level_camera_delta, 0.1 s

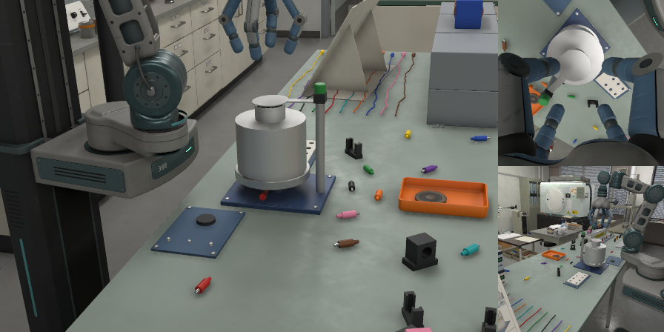R 16 266 1227, 0 100 0, 29 0 96, 80, tips 0 -49 157, 49 0 157, 0 49 157, -49 0 157. Base. Camera 567, -2 39 92, 100 4 0

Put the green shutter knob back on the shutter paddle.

done
